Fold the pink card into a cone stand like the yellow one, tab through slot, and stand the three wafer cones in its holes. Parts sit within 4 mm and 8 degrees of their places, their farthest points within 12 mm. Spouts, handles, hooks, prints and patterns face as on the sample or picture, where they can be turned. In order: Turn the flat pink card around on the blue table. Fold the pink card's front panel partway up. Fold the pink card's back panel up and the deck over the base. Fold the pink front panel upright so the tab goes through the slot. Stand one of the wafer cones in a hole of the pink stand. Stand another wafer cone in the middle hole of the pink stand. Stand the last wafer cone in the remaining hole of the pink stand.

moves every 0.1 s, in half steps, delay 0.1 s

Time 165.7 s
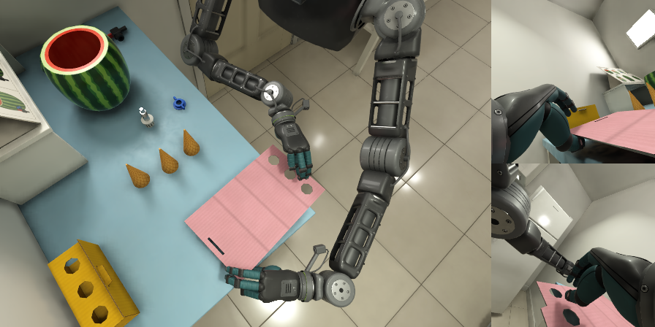C567 R540677320518570431517428432014t515533625i524561625m506561625r490540566e462681431 L500675260413546520549585520050t515485624i524421625m506421625r490460566e593665330

R437482413e478452460
R435490413e486454462
R438498417e492458463
R445510426e499468470
R454520439e508480477
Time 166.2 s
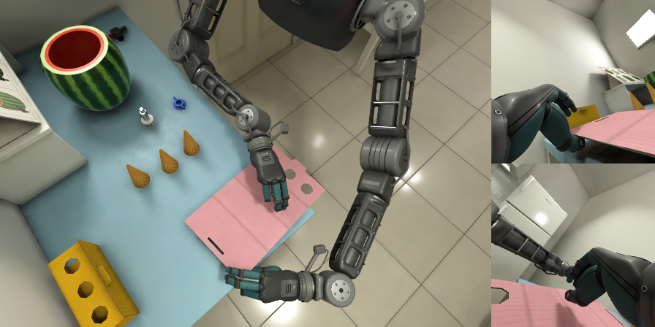C567 R523674297518570431517428432014t515533625i524561625m506561625r490540566e457668420 L500675259413546520549585520050t515485624i524421625m506421625r490460566e593665330

R472530463e513498489
R490536485e516512500
R496534498e514516505
R498522500e510512505
R498516500e506508503
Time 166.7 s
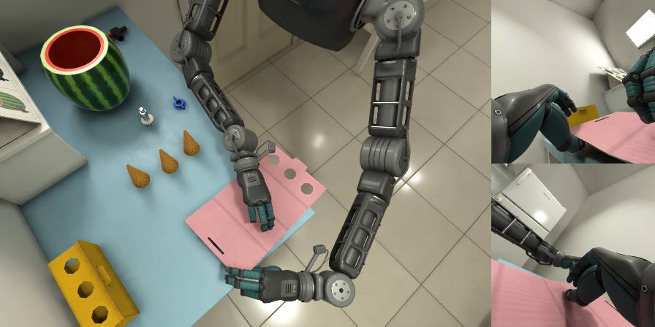C567 R517681289518570430517428433011t515535624i524561625m506561625r490540566e459667417 L500675259413546520549585520050t514486624i524421625m506421625r490460566e593665330

Rt499494501
Rt499492502
Rt499490502 Lt502499500
Rt499489502 L500498500
Rt498487503 L500490500504500496500t502499501
Rt498487503 L500482500511502493500t502499501
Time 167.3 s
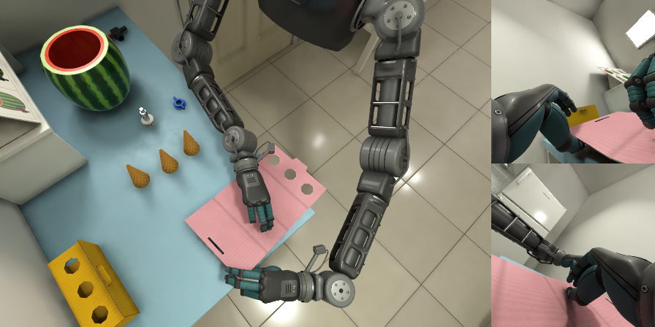C567 R516682288518569430517428433008t516538622i524561625m506561625r490540566e460668418 L500675259413546520549585520051t514486624i524421625m506421625r490460566e593665330

R500510500t498486503 L502470500517504488500
Rt498485503 L502462502524506482500t503496500
Rt498484504 L507460507528508481500
R500512500t498482504 L513464511528508481500t503495500e530466483
Rt498482504 L518470518528508479500
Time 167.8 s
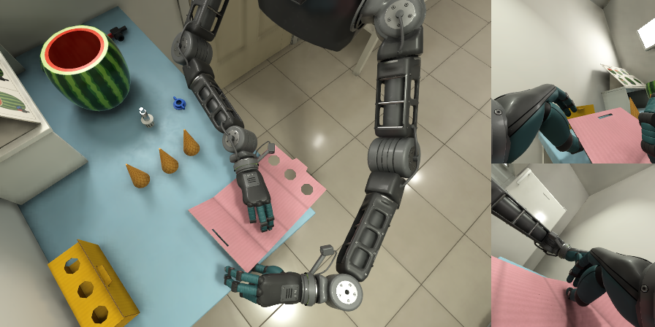C567 R516681288518569430517428433009t515537623i524561625m506561625r490540566e460668418 L501667260421551533560573531052t514488625i524421625m506421625r490460566e597660327

Rt499482503 L522476524530508479500t504496500
Rt499482503 L525486529530508481500
L525492529528508483500
L520498522520506484500t502500500
Rt499483502 L514500516513504489500t501502500
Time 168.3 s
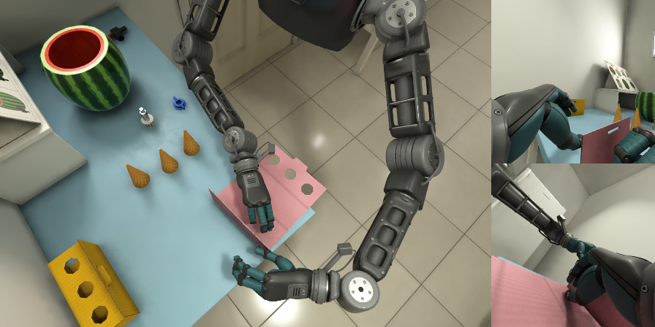C567 R516681288518569430517428433013t515534624i524561625m506561625r490540566e460668418 L507662267433553552575551543047t516482625i524421625m506421625r490460566e606654325

L510502505509500493500
Rt499483502 L509504493509496491500t500503500
L512506481509492487500t500503500
Rt498482502 L517506474512490483500t499503500
L519508470514488481500t499503500
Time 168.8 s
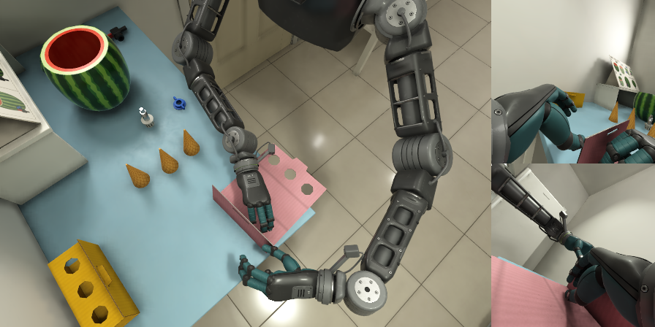C567 R516681288518569430517428433013t515533624i524561625m506561625r490540566e460668418 L510662267438554557579539548048t517484624i524421625m506421625r490460566e608651324

L519506470514488481500t499503500
L514506479510490485500
R500512504t499482502 L509506489507492489500t499494500i500506500m500505500
R500506500500500500500 L512508501505494492500t499488500i500512500m500511500
R500498496498500500500t499482502 L517512514505492492500t500488500i500512500m500511500
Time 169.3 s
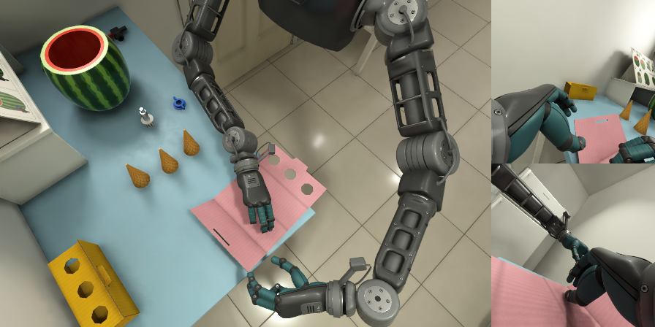C567 R517681288518569430517428433013t515533624i524561625m506561625r490540566e460668417 L514664260441557557578522559048t515485624i524422625m506422625r490460566e608647322

R505484492496500500500 L527520527507488489500t500489500i500512500m500511500
R509472493492500499500e507496493 L538528538508484483500t500491500i500505500m500504500e584486521
R517466512490500499500t499493500e500506504 L542530541510482481500t500496500i500504500m500505500e588474525
R528466537490500497500t501508499e496522520 L540528540510482483500t500500499i500501500m500501500
R534474562490502497500t501514498e496538538 L531522531507488487500t501493498i499505499m500505499r500500499
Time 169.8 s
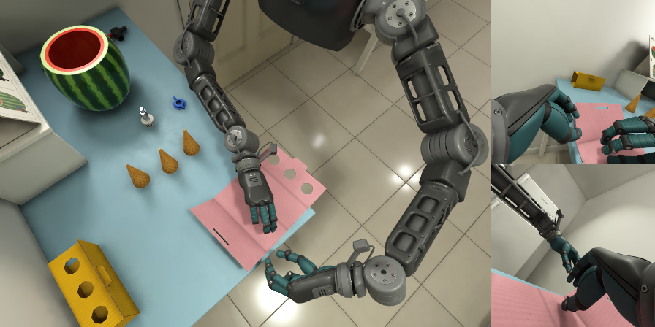C567 R519675287519565426516424437030t514516626i524561625m506561625r490540566e461668417 L522670267442561554572508569018t515469625i524437625m506436625r490460566e624644327

R537482574490500497500t501513498e499546546 L520516522505492490500t500501500i500501500m500499500r500501500
R530486563492500499500 L509508511t500493499i500503499m500503499r500500499
R520490542496500500500t500504500 Lt501487496i499506498m500506498r500500497
R510494519 Lt502483494i499508497m500508497
Lt499506502i501496501m500498501r500500502
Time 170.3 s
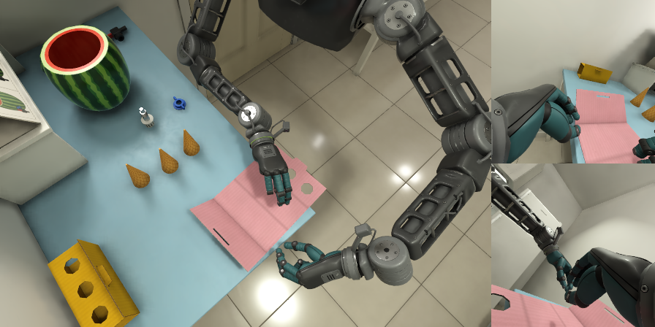C567 R527670303520559422515419443015t515531624i524561625m506561625r490540566e461677426 L527674272443563552567500574005t516461622i523442624m506441624r490460564e633641330

Li501494502r500500503
hold
Lm500498501
Lt500502500
R508500505498500500500t500488500i500512500m500512500 L495502506
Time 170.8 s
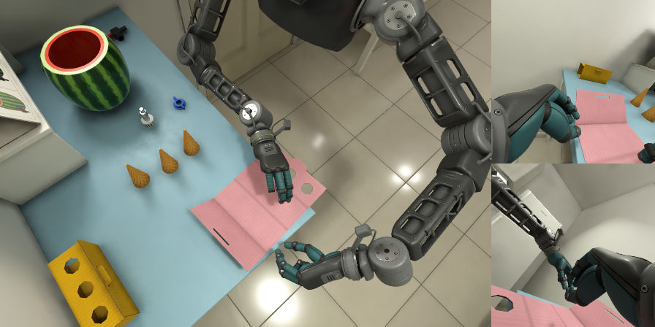C567 R527670303520559422515419443014t515532625i524561625m506561625r490540566e461677427 L527673272443563552567500574013t515467624i524439625m506439625r490460566e633641330

R518502516496500500500t500482500i500518500m500518500 L488504515498498498500
R535504534496500498500 L477510530496498496500
R553506552494500497500 L463516544495496493500
R566508563492500499500e546544541 L457520550495496493500
R571510568492500499500e552544546 L461520544496498496500
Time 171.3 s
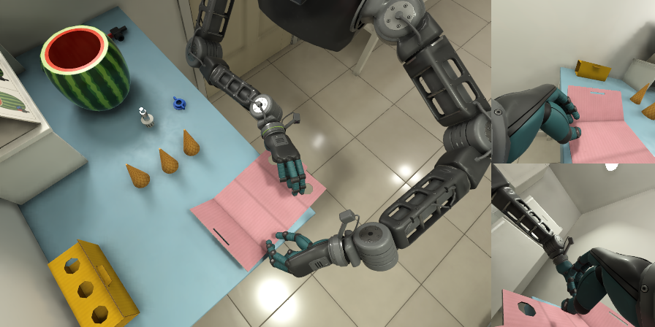C567 R536670311521556419514417446049t515515625i524579625m506579625r490540566e466683431 L521676279444566549566500575014t515468624i524439625m506439625r490460566e634640330

R570518566490500497500e559546554 L473522531498500498500
R564532561490500497500e566548563 L486522515
R548546545492500497500e566540565 L495520506
R524556523492500497500 L500514500
R496550498 L500508500
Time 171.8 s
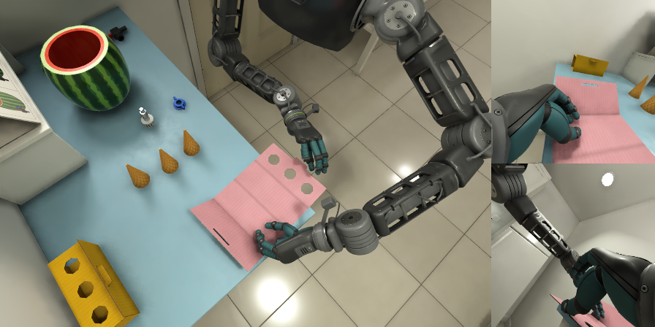C567 R552678326521549415511413453050t515514625i524579625m506579625r490540566e482695446 L516681285444568548565500576014t515468624i524439625m506439625r490460566e633641330

R476534479 L500506500
R467514470 L500506500
R470504475
R484494484
R493482493498502500500 L502506502500500498500m500498501
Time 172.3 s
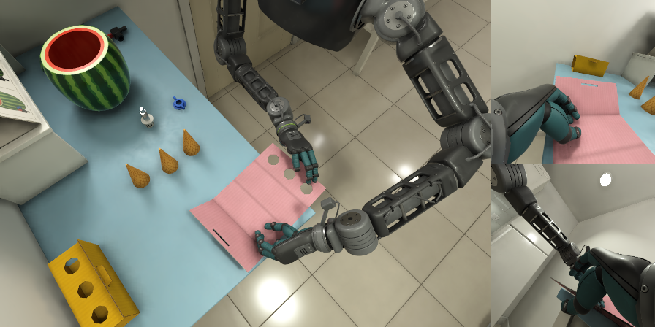C567 R546684321522547415511412454050t515514625i524579625m506579625r490540566e487697450 L516681284444568548565500576014t515468624i524439625m507439625r490460566e633641330

R496462498498504500500
R496440496500506500500e462482464 Lm499499501
R493428491500506502500
R489426489500506502500
R486428484500506500500 Lm499498502
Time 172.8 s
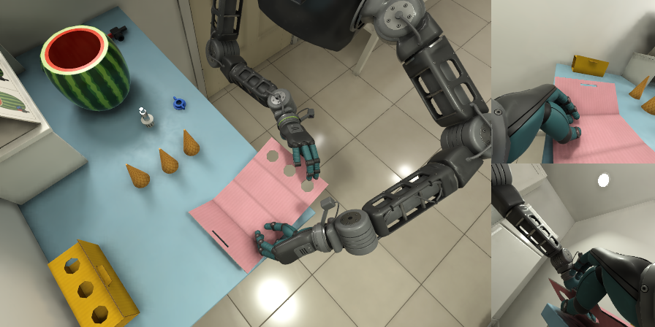C567 R544670319517547413509411454050t515514625i524579625m506579625r490540566e481694443 L515681284444568548565500576013t515468624i524439625m506440624r490460566e633641330

R480430480500506500500e471470451
R473434473500508500500t499500499e456458441 Lm500497502
R465438466500508500500e456452441
R460444462500508500500e455446447 Lm500497502
R456452459500508500500t499501500e463450454 Lm499496502
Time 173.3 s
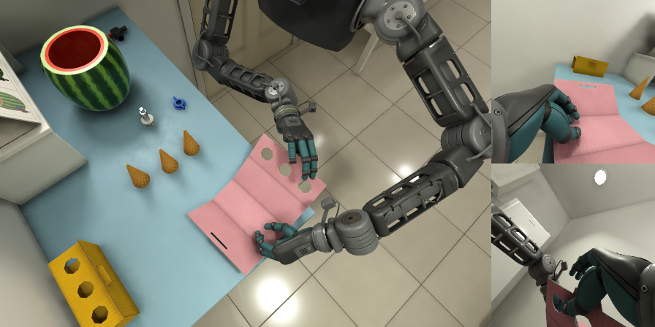C567 R537652312512547412506412454051t515513624i524579625m506579625r490540566e472684429 L516681284444568547565501576013t515468624i524439625m507440625r490460566e633641330

R452460455500508500500e466452460
R451468453500506500500t499502500e466450462 Lm499496502
R449474450500506500500e475456469
R447484448500508500500e488470479
R447496448500506500500t499502500e494476483
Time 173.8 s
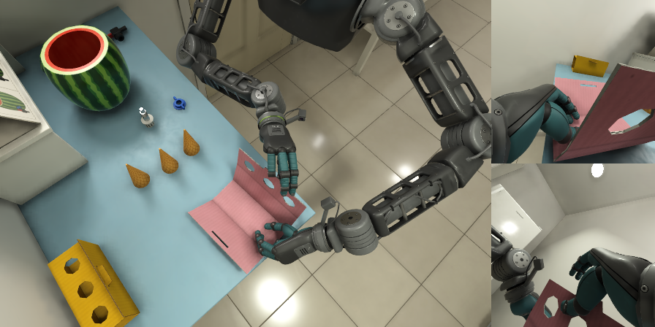C567 R523643299506547412503412453050t515514624i524579625m506579625r490540566e463671419 L516681284444568548565500576014t515468624i524439625m506439625r490460566e633641330

R449508448500504500500e486472484 Lm500496502
R451522451e485474486
R454538455t498502500
R465544466e504502498 Lm500494503
R480538480t497500500e498496498 Lt500503501
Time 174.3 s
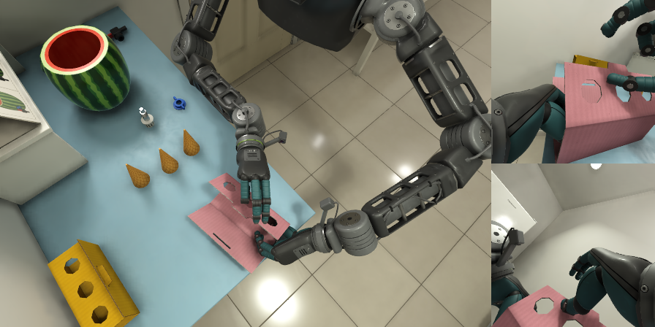C567 R510648286504547412502412453048t516516624i524579625m506579625r490540566e460666415 L515681284445568548565500576011t515466624i524439625m506440625r490460566e633641330

R489524491e494494497
R494512497 Lt500503501
Rt498498501 Lt500503500
Rt498497501
Lm500494502
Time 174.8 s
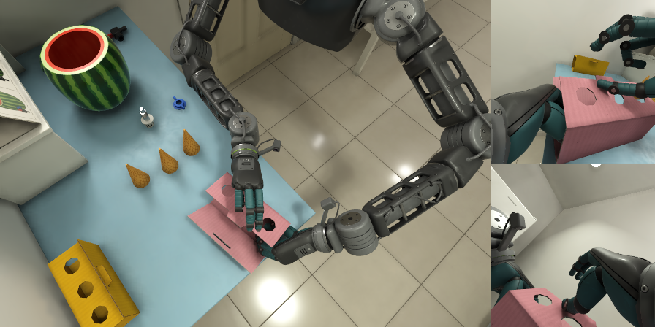C567 R508653284504547412502412453047t515517625i524579625m506579625r490540566e460665415 L516681284444568548565500576014t515468625i524439625m506439626r490460566e633641330

R500502500t498496500 Lt499502500
hold
Lt499501500
Rt499496500
hold
L502504502502500500500
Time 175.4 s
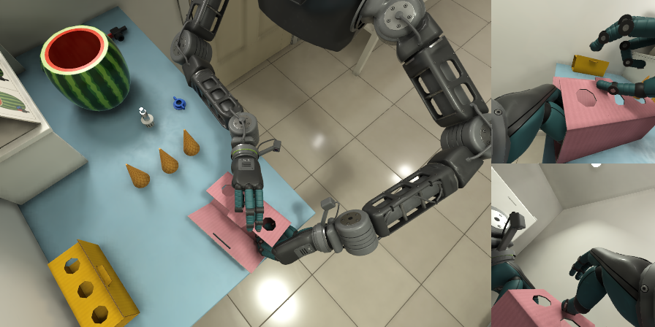C567 R508653284504547412502412453049t514515625i524579625m506579625r490540566e460665415 L516681284445568548565500576015t515469624i524439625m506439625r490460566e633641330

L504498502502500502500t500500501
R500502502t499497499 L511490491504500504500
R502504502 L521482476507498509500m500497501
R502508500 L532480459509498509500t500499499m500503498
R502512500t500496500 L542482446509500507500t500501499i500498500
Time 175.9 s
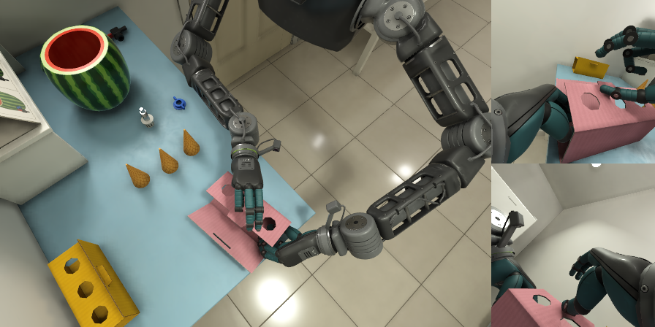C567 R508653284504547412502412453049t514515624i524579625m506579625r490540566e460665415 L518679282442565550565500576018t515469625i524439625m506433627r490460566e634642331

R502512502 L532486441516498504500t500504499i500495500m500499498
R502510502 L512492443522498498500
Rt501496500 L489498449527498493500m500498500
Rt502496501 L471502455529498487500
Rt502496501 L462506464529498487500
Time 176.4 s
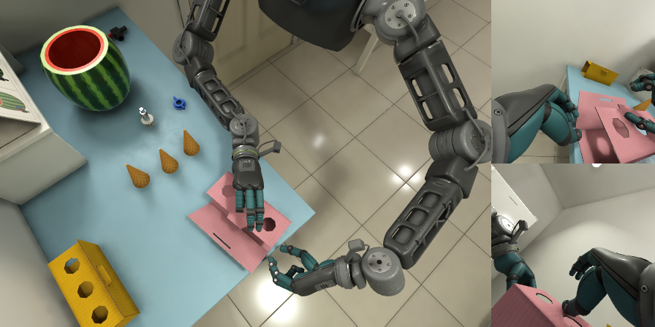C567 R509655284503547412502412453049t514515624i524579625m506579625r490540566e461667416 L523676267441555559564487576023t515472624i524434625m506434625r490460566e625644327

Rt502496501 L458508476527498489500
L460506494519498490500
L463502510511500495500e471492491
L472502517504500498500
Rt501498500 L480502516
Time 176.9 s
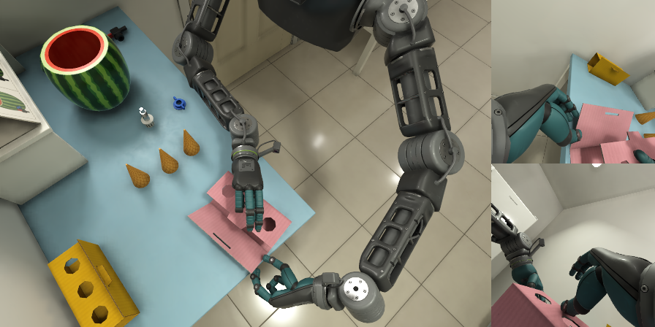C567 R508655284503547412502412453051t515513625i524579625m506579625r490540566e461667416 L513676263445547569561466572023t515472624i524434625m506434625r490460566e607644321

L489502511
hold
Rt501498500 L500500500
Lt500498500i500501500m500502500
Rt501499500 Lt500495500i500504500m500505500
hold
